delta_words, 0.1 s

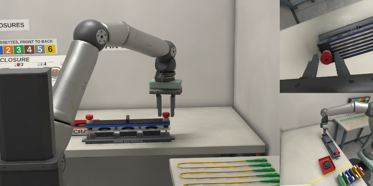R 85 405 1629, 0 100 0, -97 0 23, 35. Camera 501, 0 20 98, 100 2 0

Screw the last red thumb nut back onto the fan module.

R right 0 ccw 27
